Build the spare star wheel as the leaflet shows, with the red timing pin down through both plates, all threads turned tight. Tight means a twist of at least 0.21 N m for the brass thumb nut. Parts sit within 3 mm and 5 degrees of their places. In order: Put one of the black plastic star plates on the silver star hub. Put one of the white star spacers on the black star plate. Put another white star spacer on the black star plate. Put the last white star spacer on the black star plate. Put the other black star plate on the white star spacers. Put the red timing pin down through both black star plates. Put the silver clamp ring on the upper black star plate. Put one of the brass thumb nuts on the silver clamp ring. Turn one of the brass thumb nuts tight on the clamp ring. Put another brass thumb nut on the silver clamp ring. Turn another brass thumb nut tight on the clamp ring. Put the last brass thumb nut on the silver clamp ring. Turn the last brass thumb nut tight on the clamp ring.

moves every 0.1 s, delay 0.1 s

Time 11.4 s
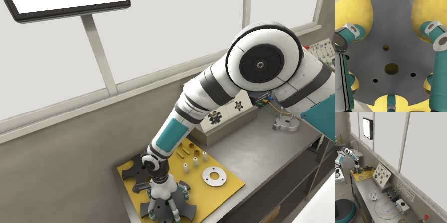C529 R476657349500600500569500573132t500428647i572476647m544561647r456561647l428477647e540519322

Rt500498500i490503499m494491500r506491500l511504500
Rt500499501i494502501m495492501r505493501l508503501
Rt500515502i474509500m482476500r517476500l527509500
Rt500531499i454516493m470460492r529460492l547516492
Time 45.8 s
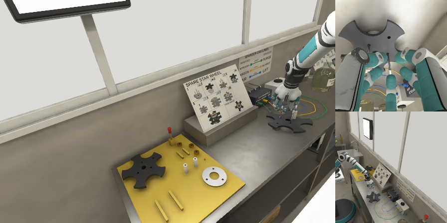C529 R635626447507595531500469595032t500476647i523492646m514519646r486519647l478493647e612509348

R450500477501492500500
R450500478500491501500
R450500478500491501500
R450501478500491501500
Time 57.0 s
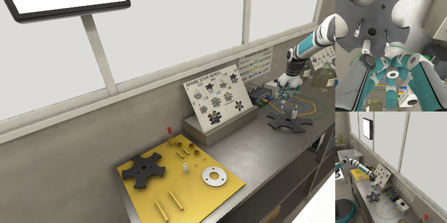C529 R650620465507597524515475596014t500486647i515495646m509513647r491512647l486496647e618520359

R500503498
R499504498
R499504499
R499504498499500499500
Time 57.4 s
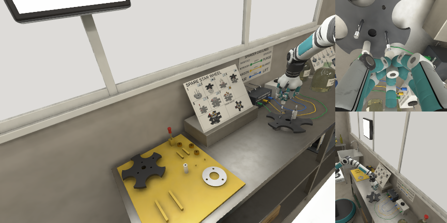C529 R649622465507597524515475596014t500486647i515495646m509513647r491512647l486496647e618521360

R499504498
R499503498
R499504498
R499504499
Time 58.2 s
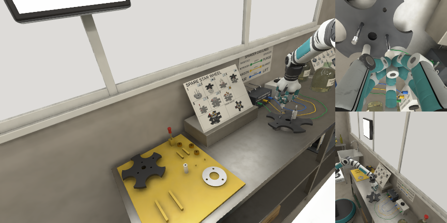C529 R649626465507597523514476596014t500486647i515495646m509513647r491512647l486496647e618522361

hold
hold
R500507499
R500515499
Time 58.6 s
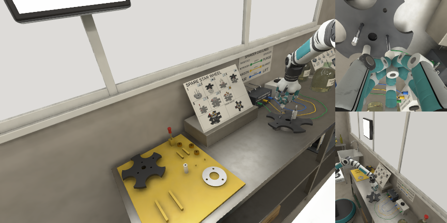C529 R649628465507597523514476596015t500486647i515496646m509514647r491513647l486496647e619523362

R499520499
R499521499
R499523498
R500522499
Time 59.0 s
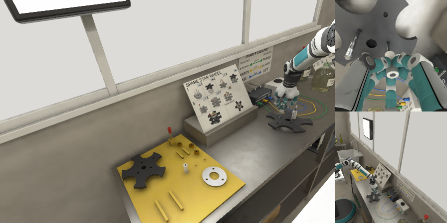C529 R649636465507597523514476596015t500486647i515496646m509514647r491513647l486496647e619526364

R500519499
R500514499501500501500
R500510498
R500506499
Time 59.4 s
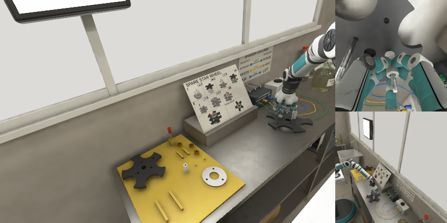C529 R649645465507597524515476596015t500486647i515496646m509514647r491513647l486496647e620530367

R499503499i485503491r511487491
hold
hold
hold
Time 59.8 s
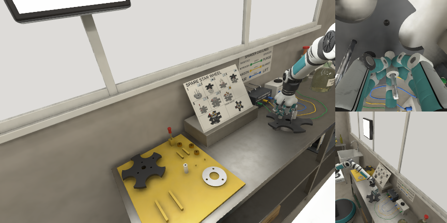C529 R649646465507597524515475596015t500486647i515495646m509514647r491512647l486496647e620531367

R500499499t500506498i492502496m494493496r506494496l508503496
Rt500501500i500501500m500499500r500499500l501500500
R500500498t500499500i501500500m500501500r500501500l499500500
hold
Rt500499499i500499499m500501499r500501499l499500499
R500497499t500499499i501499499r499501499
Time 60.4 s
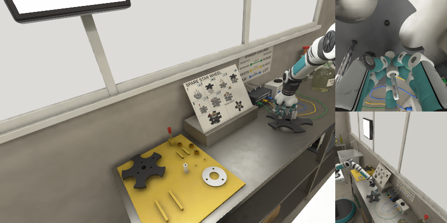C529 R649646465507597524515475596018t500485647i517495647m510515647r490514648l484496647e620531367

R500488499t500495499i505498499m503504499r497504499l495498499
R500476499t500492499i508497500m505507499r495506499l491497499
R499464499t500493500i507498501m504506500r496505500l493497500
R496459497i503499501m502502500r498503500
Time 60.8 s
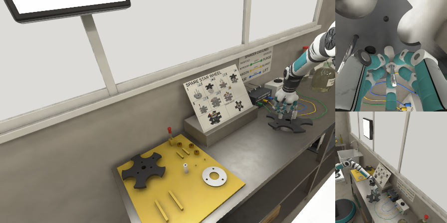C529 R649640465507597524515475596028t500479646i521493646m513519646r487518646l479494646e620528366

R484465491501496499500m500499501l499499501
R470476483502492498500
R459486478502490498500
R455493475502490499500
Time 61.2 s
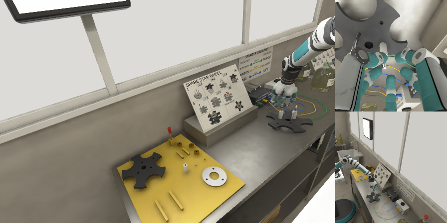C529 R640627460507596526507473596032t500476647i523492647m514520647r486520646l477492647e616518358

R454497474502489499500
R454497474502488499500
R454498475502487499500
R454499475501487499500
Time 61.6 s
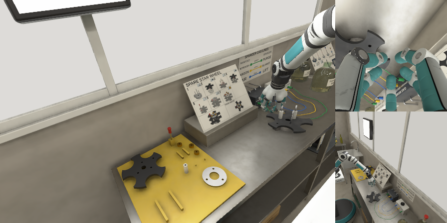C529 R620626449504595530490470595032t500476647i523492647m514519647r486520646l477492647e607509349

R454499475501487498500
R454499475501487499500
R454500475500487499500
R455501475500486499500
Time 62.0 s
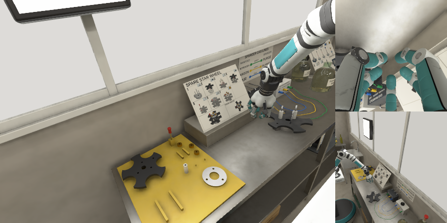C529 R600626439500595532471469590032t500476647i523492647m514519647r486520646l477492647e600503340

R455501475500486499500
R455502476500486499500
R455502476500485499500
R455503475500485499500
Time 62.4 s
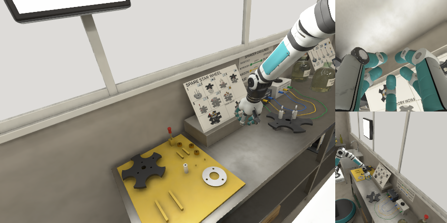C529 R577627427495595532449470581032t500476647i523492647m514519647r486520646l477492647e593500333

R455503475500485499500
R455504476500485499500
R455504476500485500500
R455505475499485500500
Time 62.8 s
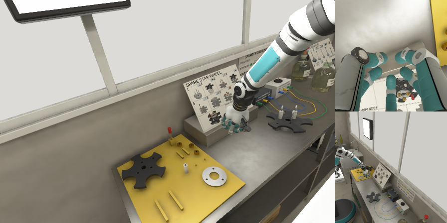C529 R560629418491595531434471569032t500476647i523492647m514519647r486520646l477492647e589499330

R456506476499484499500
R456506476500484499500
R456506476500484500500
R455507476500484500500
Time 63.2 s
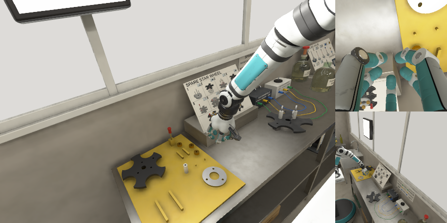C529 R540632408486595528419473552032t500476647i523492647m514519647r486520646l477492647e583499328

R455508476501485500500
R456508476501485500500
R457508476501485500500
R458508477501485500500
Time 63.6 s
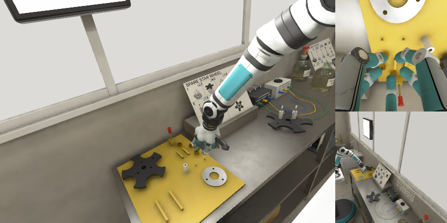C529 R520636397481595525409473531032t500476647i523492647m514519647r486520646l477492647e576501328

R462507480501487500500
R469506483501489500500
R478504488501492500500
R487502492500495500500
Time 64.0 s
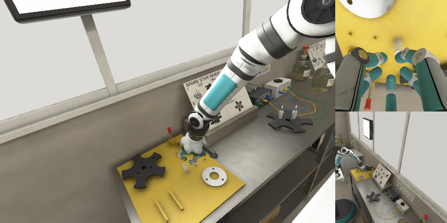C529 R504639389477595523404474514032t500476647i523492647m514519647r486520646l477492647e568503328

R494500496500497501500
hold
hold
hold
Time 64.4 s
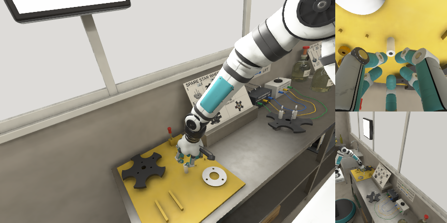C529 R501639387476595522404473510032t500476647i523492647m514519647r486520646l477492647e566504328

hold
hold
R503500501
hold
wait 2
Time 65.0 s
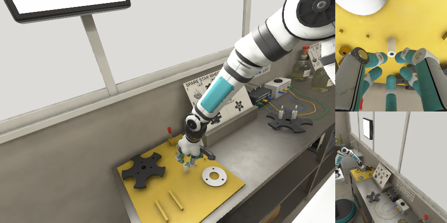C529 R502640388476595522404473510032t500476647i523492647m514519647r486520646l477492647e566504328

R499505501
R497512503
R496519505500501500500
R496522504
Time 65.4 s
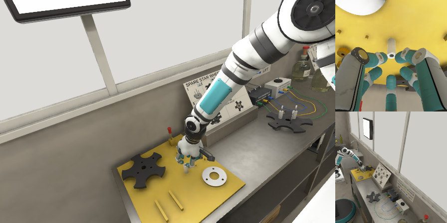C529 R501642388476595522404473510032t500476647i523492647m514519647r486520646l477492647e564506330

R497520503
R500517501
R501513500
R501509499
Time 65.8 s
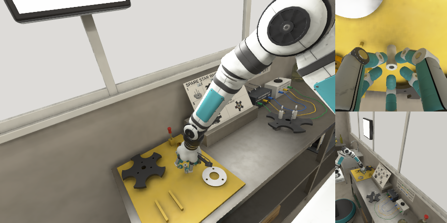C529 R499652390476595522404474511032t500476647i523492647m514519647r486520646l477492647e558512335

R501504500
hold
hold
hold
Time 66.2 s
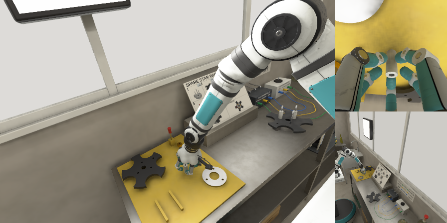C529 R499654390476595522404473511032t500476647i523492647m514519647r486520646l477492647e558512335

Rt500503500i497501500m498497500r502497500l504501500
Rt500505500i495502500m497496500r503496500l505502500
Rm497495500l505502500
Rt500505500i495502500m496495500r503496500l506502500
Rt500505500i495502500m496495500r503496500l506502500
Rt500505500i495501500m496495500r503496500l506502500
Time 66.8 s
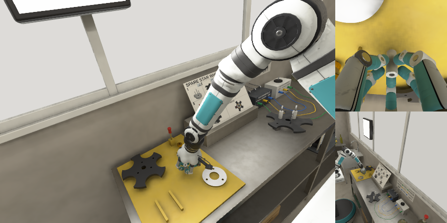C529 R499654390476595522404473511022t500481647i518494647m511515647r488516647l482494647e558512335

Rt500501500i495502500m499499499r503496500l506502499
Rt500501499i498500499m498497498r501498499l503501498
Rt500505497i493502496m494492495r504494496l508503495
Rt500510495i488504492m491487492r508489492l513504492
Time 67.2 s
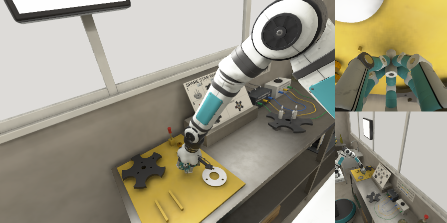C529 R499654390476595522404473511018t500483647i515495648m510514648r490514648l485495648e558512335

Rt500512494i484505491m489484490r510487491l517506490
Ri485505491r509488491
R501496500
R501489500r508488492
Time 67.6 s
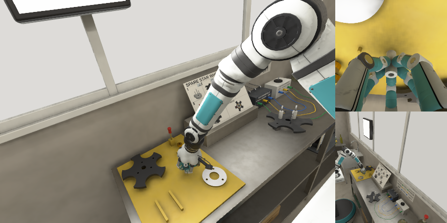C529 R499654390476595522404474511015t500485646i515496646m509512647r491513646l486495647e558512335

R501481500
R501474500
R502475499
R502480499
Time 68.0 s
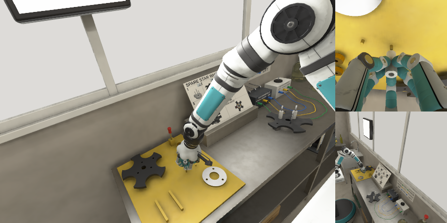C529 R499647390476595522404473511015t500485647i515496646m509512647r491512646l486495647e561509332

R501488500
R501495500
hold
hold
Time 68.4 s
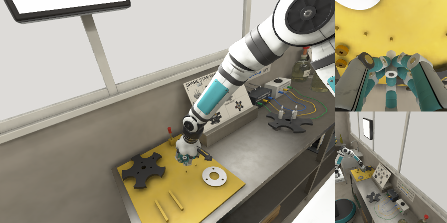C529 R499642390476595522404473511015t500485647i515496646m509512647r491512646l486495647e564506330

R511496503500502500500t500511494i485504491m490485490l515507491
R523492508500505500500
R537488513500508501500
R546486516500510500500
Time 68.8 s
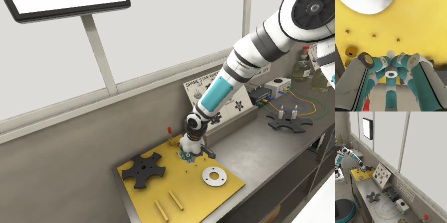C529 R508639393477594524405473517015t500485647i514495646m509512647r491512646l486495647e569504329

R549485518499511500500
R550485518499511500500
R551485518499511499500r507489493
R550486518500512499500
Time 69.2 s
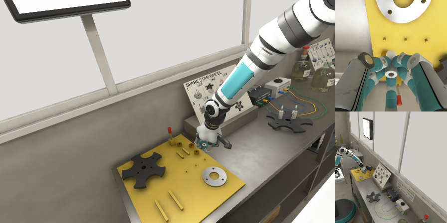C529 R526634400481595526409473531015t500485647i514495646m509512647r491512646l486495647e577500327

R550487518500512499500
R550487518500512500500
R551487519500512500500
R551488518501513499500
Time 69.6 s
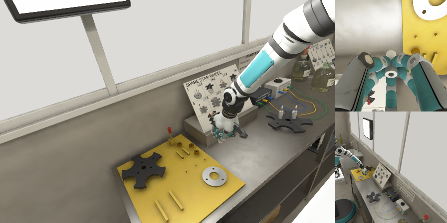C529 R548628408485595528416473547015t500485647i514495646m509512647r491512646l486495647e586497325

R551488518501513499500
R551489518500512499500
R551490519500512499500
R550491518500512500500
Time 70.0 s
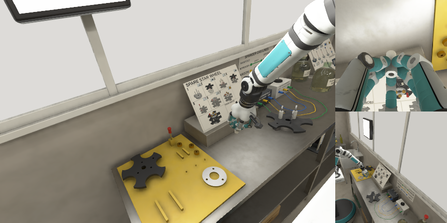C529 R570624417492595530426474562015t500485647i514495646m509512647r491512646l486495647e592496324

R550491518500512500500i484504491m491484490l514508491
R551491518500512499500
R551492519500511499500
R551493519500511500500
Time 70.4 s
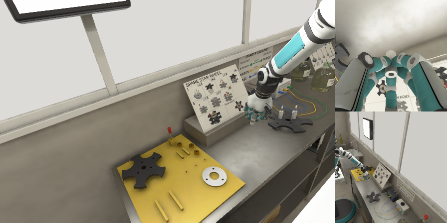C529 R592620425497595531438474574015t500485647i514495647m509512647r491512646l486495647e597497326

R551493519500511500500
R551493518500511499500
R550494518499511499500
R550495518499510500500
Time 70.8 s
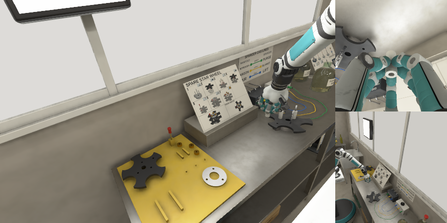C529 R614617433502595531451474583015t500485647i514495647m510512647r491512646l486495647e603499331

R551495519499510500500i484505490m490485489r506489493l515506491
R551495519498510500500
R550496518498509500500
R549498517498508500500
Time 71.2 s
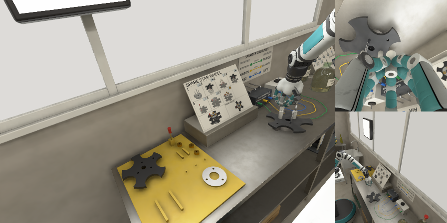C529 R636616442505596527464477590015t500485647i514495646m509512647r491512646l486495647e610503339

R543502515498507500500
R534506512498506500500
R520509507499504499500
R509510502
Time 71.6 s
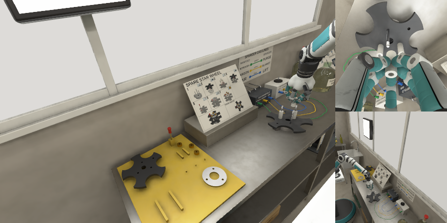C529 R654618448507597523473480594015t500485647i514495646m509512647r491512646l486495647e618511349

hold
R500500499
R499499499
hold
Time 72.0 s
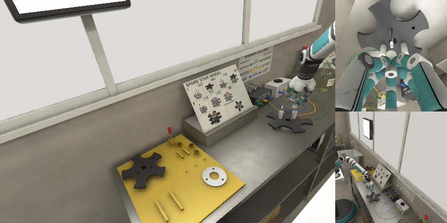C529 R655620449508597523473480594015t500485647i514495646m509512647r491512646l486495647e619512349

hold
Rt501512493i484504490m490485490r506490494
R499498498
R498498497
hold
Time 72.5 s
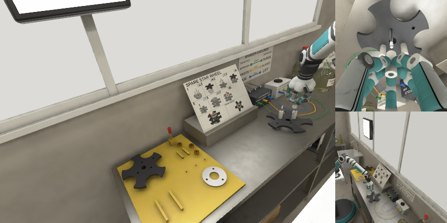C529 R654620449508597523473480594015t500485646i514495646m509512647r491512646l486495647e618512349

hold
hold
R500500499
R499502499
R499503499
